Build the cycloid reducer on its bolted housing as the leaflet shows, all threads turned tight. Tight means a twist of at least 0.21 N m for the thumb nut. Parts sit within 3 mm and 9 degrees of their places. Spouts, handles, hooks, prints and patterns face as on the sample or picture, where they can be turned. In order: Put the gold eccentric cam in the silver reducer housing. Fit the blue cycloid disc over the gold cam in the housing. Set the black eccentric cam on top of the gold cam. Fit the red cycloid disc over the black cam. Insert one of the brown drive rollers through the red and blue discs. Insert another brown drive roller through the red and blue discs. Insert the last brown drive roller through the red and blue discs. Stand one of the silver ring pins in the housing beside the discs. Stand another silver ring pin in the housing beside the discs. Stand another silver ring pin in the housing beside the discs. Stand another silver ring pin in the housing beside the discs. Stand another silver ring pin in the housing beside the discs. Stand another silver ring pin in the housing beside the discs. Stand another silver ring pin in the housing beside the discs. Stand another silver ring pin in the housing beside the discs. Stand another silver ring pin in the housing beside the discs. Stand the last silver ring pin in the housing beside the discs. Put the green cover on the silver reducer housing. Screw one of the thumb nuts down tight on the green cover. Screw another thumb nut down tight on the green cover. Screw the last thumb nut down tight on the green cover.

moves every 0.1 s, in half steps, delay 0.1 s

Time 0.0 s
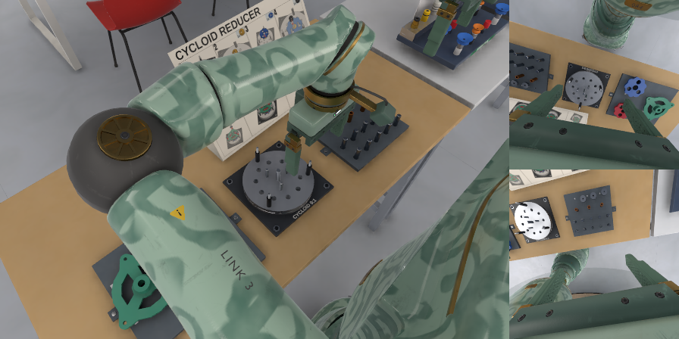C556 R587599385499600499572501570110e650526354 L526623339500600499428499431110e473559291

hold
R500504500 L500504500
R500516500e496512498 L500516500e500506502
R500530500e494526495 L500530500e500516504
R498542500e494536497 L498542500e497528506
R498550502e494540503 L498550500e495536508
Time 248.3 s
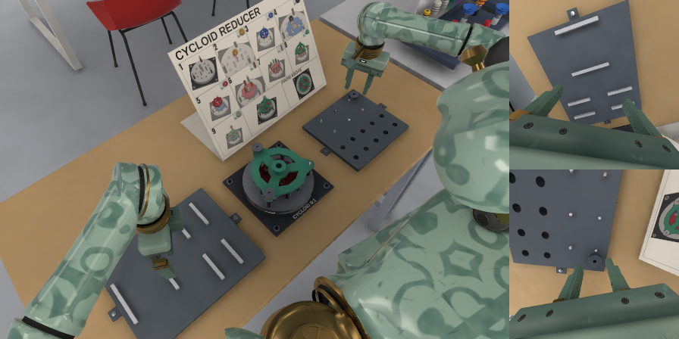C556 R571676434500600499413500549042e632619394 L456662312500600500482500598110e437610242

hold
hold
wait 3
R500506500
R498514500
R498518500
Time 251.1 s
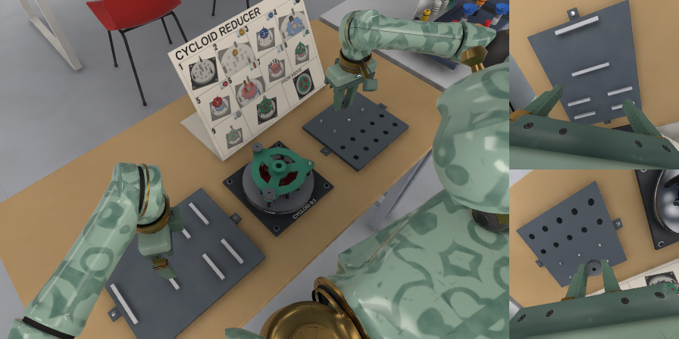C556 R554663405501600500416501446025e626616394 L456662312500600500482500598110e437610242

R455494424498420500500
R453496422498418500500
R453496422498418500500
R455494422498418500500
R455494422500420500500
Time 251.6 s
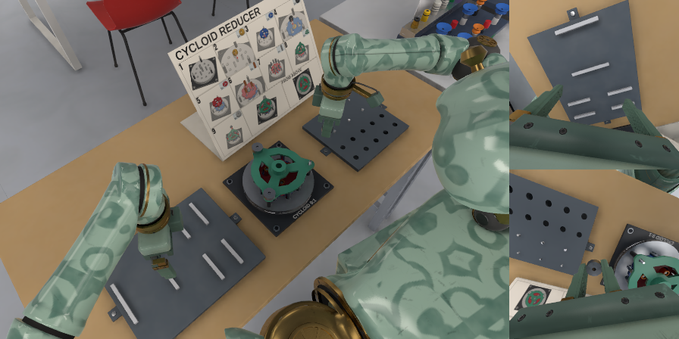C556 R541662383501600500479500402025e613619394 L456662312500600500482500598110e437610242

R457494424500420502500
R458496428498426500500
R470504449498448500500
R485510471500470500500
R495506488500486502500
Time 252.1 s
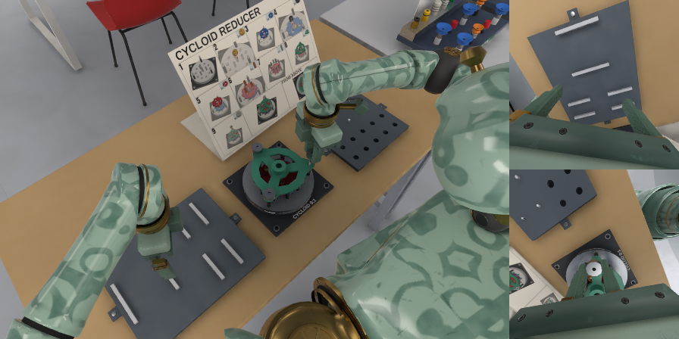C556 R531662366501600500541500409025e598623391 L456662312500600500482500598110e437610242

hold
hold
hold
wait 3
R500504500
R502510500
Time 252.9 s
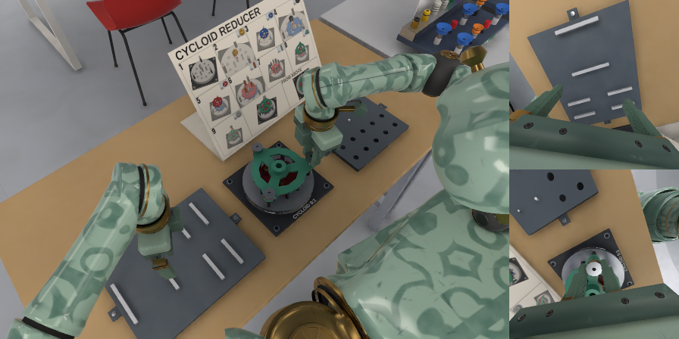C556 R531663365500600500544500410025e597625390 L456662312500600500482500598110e437610242

R502512500
R502512500
R502514498
R502514498
hold
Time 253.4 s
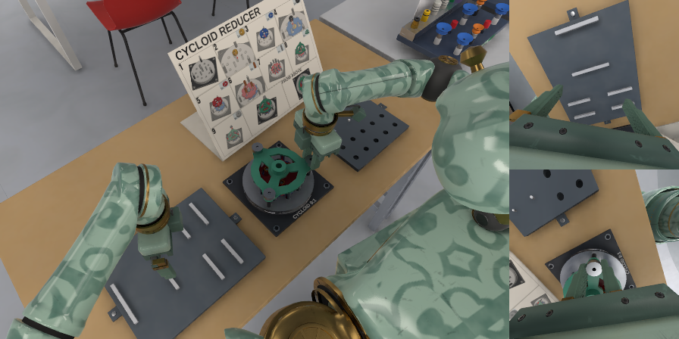C556 R531667365499600500544500410025e598628390 L456662312500600500482500598110e437610242

hold
hold
R502506498498528498500
R502506498498558498500
R502506498500582500500e504480504
R502506500500600500500
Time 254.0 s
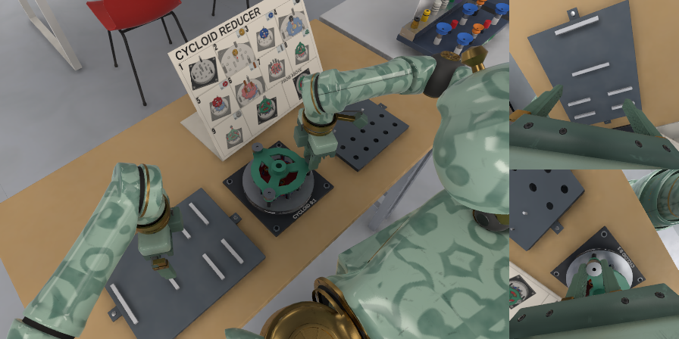C556 R531667365500600500517500401025e598626391 L456662312500600500482500598110e437610242

R502506500500610500500
R502506500500612498500
R502506500498610498500
R502506500498610500500
R502506500500610500500
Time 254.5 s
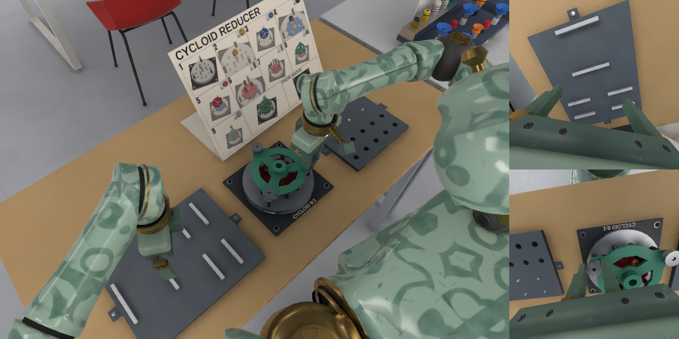C556 R531667365500600500424499435025e599615392 L456662312500600500482500598110e437610242

R502506500500610498500
R502504500500612498500e498468498
R502504500500612498500
R502504500500610500500
R502504500500610500500
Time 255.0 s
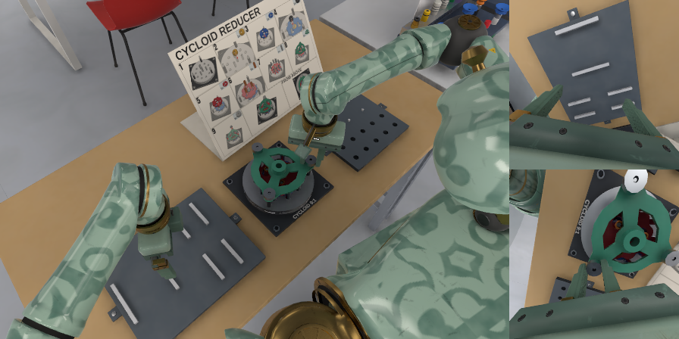C556 R531667365500600500406500533025e598605391 L456662312500600500482500598110e437609242

R502504500498610500500
R502504500498610500500
R502504500500612498500
R502504500500612498500
R502504500498610500500
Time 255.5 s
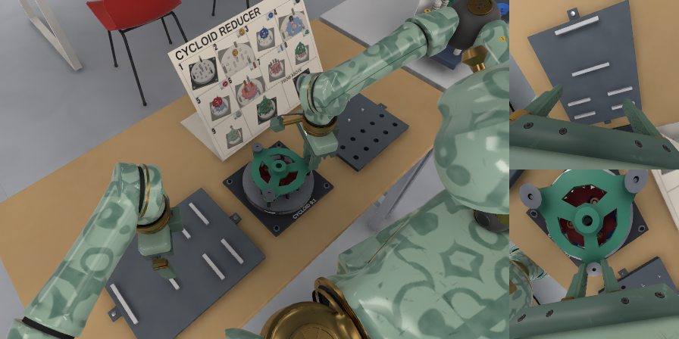C556 R531667365500600500482500598025e597594389 L456662312500600500482500598110e437609242

R502504500498610500500
R502502500500610500500
R502502500500610498500
R502502500498610498500
R502502498500612500500
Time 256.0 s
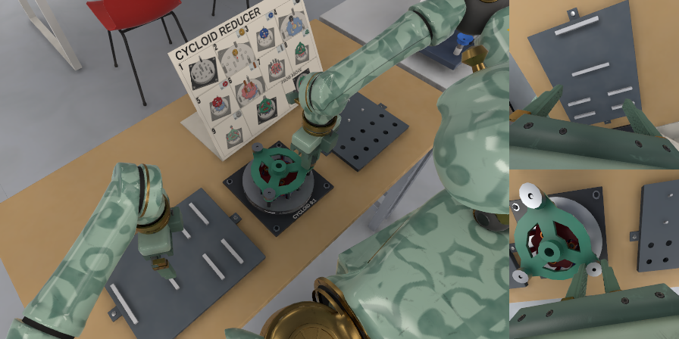C556 R531667365500600500576500565025e594583385 L456662312500600500482500598110e437609242

R502502498500610500500e481452466
R502502500500610500500e484464473
R502502498500610500500e488474479
R502502498500610500500
R502502498500610500500
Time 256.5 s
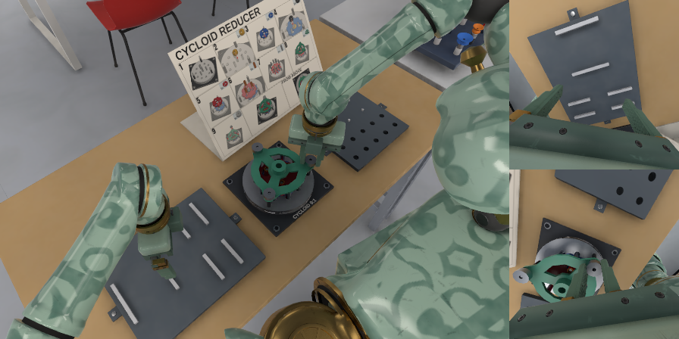C556 R531667365500600500594500466025e591573377 L456662312500600500482500598110e437610242

R502502498500606500500
R502502498498588498500e472464453
R502502498498568498510e463462441
R502500500500544500500
R500500500502522500500
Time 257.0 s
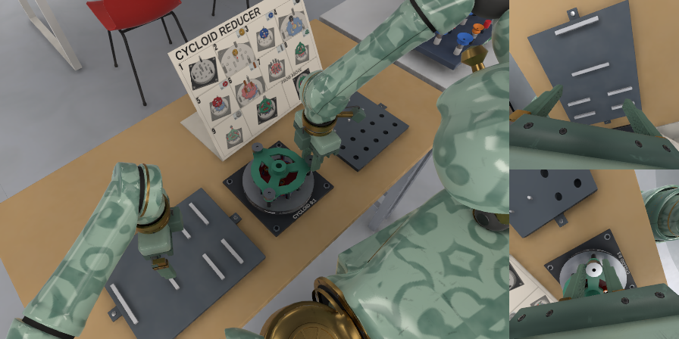C556 R531668365500600499539499408035e584563365 L456662312500600500482500598110e437610242

R500498500502508500500
hold
R500500500500500500500
R500500500
hold
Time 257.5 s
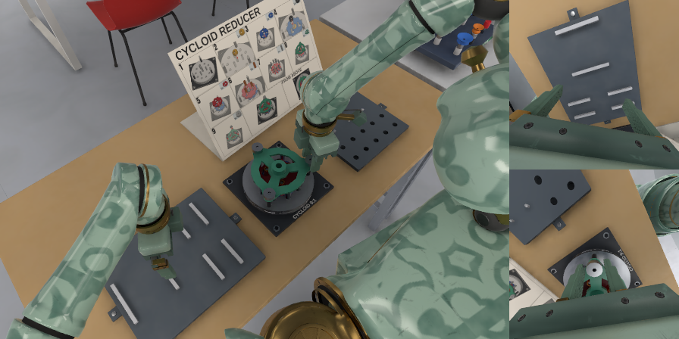C556 R531668365500600500533500405035e582561361 L456662312500600500482500598110e437610242

hold
R500498498500470500500
R500500498500436500500e514514525
R502500500500412500500
R502500500500398500500e535540559
R502500500500392500500
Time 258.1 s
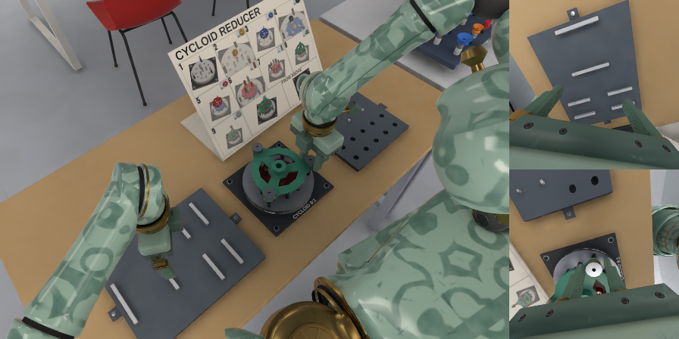C556 R531668365500600500569500427035e585564367 L456662312500600500482500598110e437610242

R500500500500392500500e535560561
R500498500500392500500
R500500500500394500500
R500500500500394500500
R500500498500392500500
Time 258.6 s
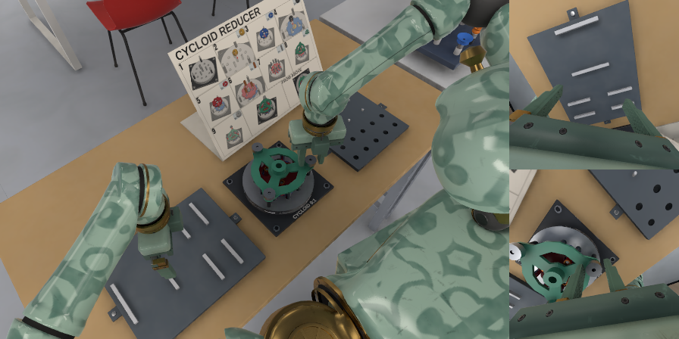C556 R531667365500600500597500523035e593578382 L456662312500600500482500598110e437610242

R502500498500392500500
R502500500500392500500
R500498498500390500500
R500498498502390500500
R500500498502392500500
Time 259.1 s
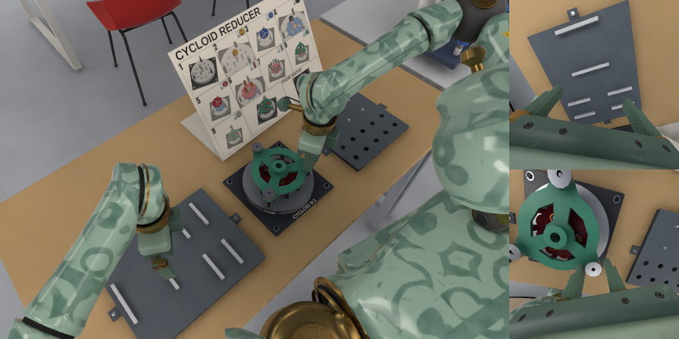C556 R531667365500600499529501596035e596590388 L456662312500600500482500598110e437610242

R500500500500392500500
R502500500500392500500
R502500500500392500500
R500500498500392500500
R500500498500392500500
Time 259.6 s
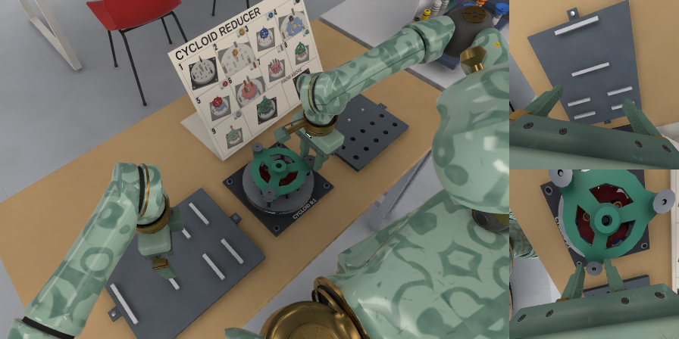C556 R531667365500600500432500573035e598601391 L456662312500600500482500598110e437610242

R500498500500392500500
R500498500500392500500
R500500498500390500500
R502500498502390500500
R502498498500392502500e500544498
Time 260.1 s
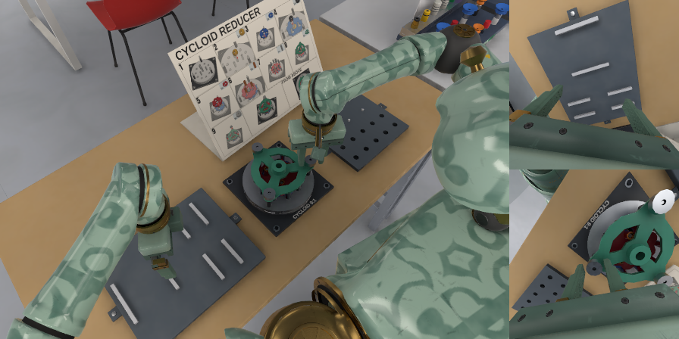C556 R531667365501600499403500477035e598612392 L456662312500600500482500598110e437610242

R500498500500394500486
R500500500500408500500
R500500500500432500500
R500500500500486500500
R500500500500542502493
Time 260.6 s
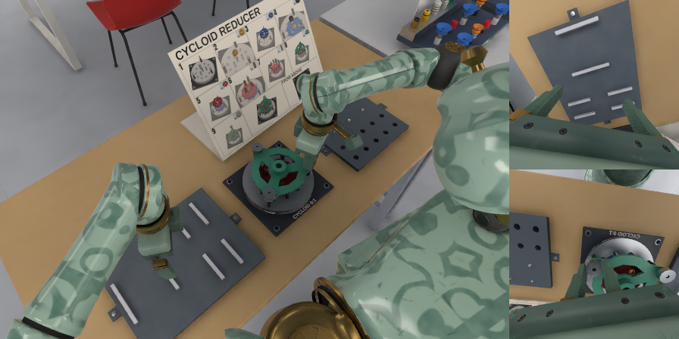C556 R531667365501600499457500410027e598621391 L456662312500600500482500598110e437610242

R500500500502580500504
R500500500500600500500
R502500500500608500500e502466502
R502500502500610500500
R502500502500610500500
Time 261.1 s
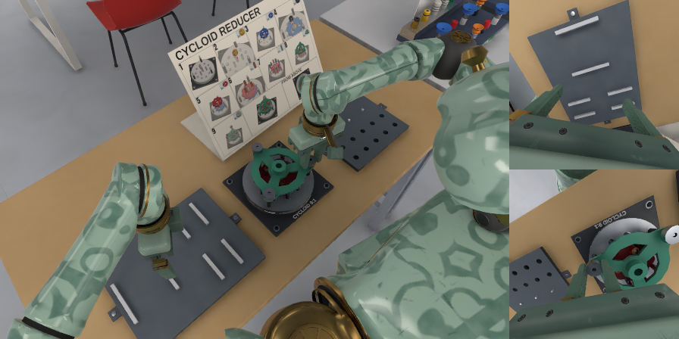C556 R531667365500600500408500461027e599614392 L456662312500600500482500598110e437610242

R502500502500610498500
R502500502500608498500
R502500502500608498500
R502500500500610498500
R502500500500610500500
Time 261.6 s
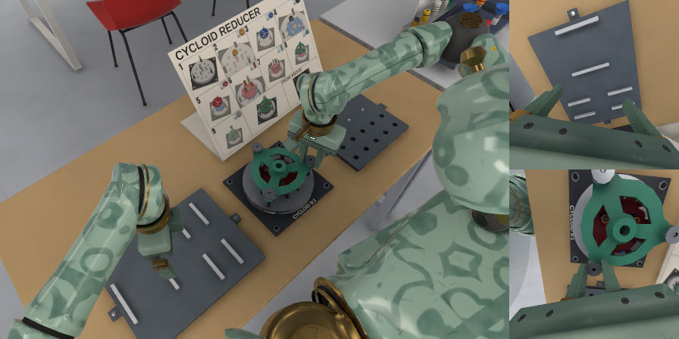C556 R531667365500600499420500561026e598603391 L456662312500600500482500598110e437610242

R502498500500608500500
R502498500500608498500
R500498500500610498500
R500498500500610500500
R500498500500608500500
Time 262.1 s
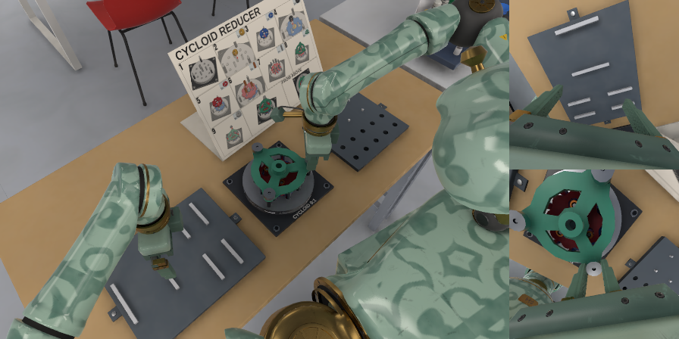C556 R531667365500600499513501599025e597591388 L456662312500600500482500598110e437610242

R500498500500608500500
R502498500500608500500
R502498500500608500500
R502498500500610500500
R502498500500610498500
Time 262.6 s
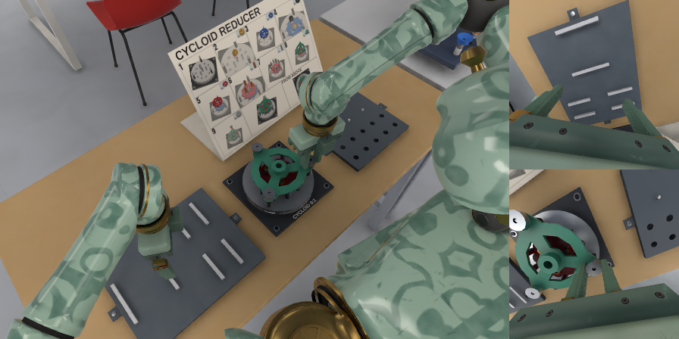C556 R531667365500600499592501539025e594580383 L456662312500600500482500598110e437610242

R502498500500608498500
R502498500500608500500
R502498500500608500500
R502498500500606498500
R502498500500590498500e472462451
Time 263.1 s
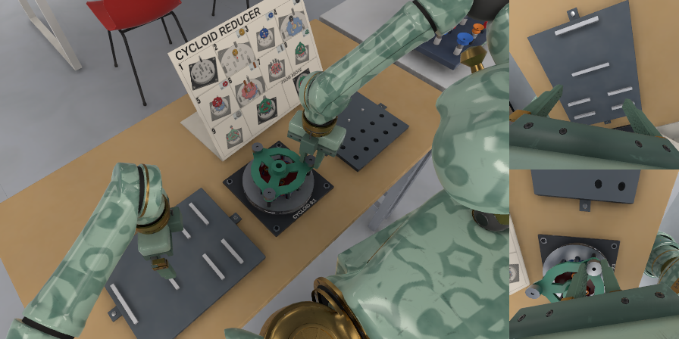C556 R531667365499600499579500439025e589569374 L456662312500600500482500598110e437610242

R502498500500570498510e465458439
R502498500502544498500
R502496500502522500500
R502498500500508500500
hold
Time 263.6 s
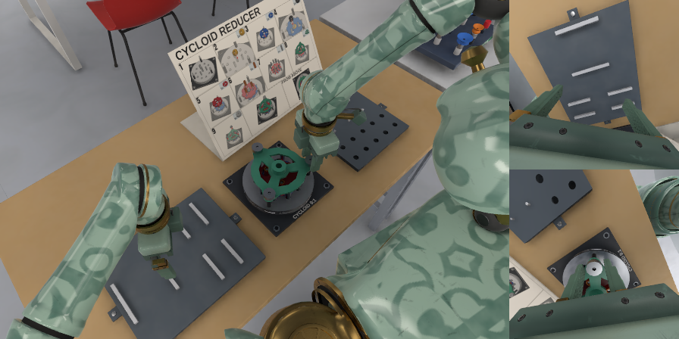C556 R531667365500600500533500406035e582561362 L456662312500600500482500598110e437610242

hold
R500500498
hold
hold
R502500498500470500500e505504508
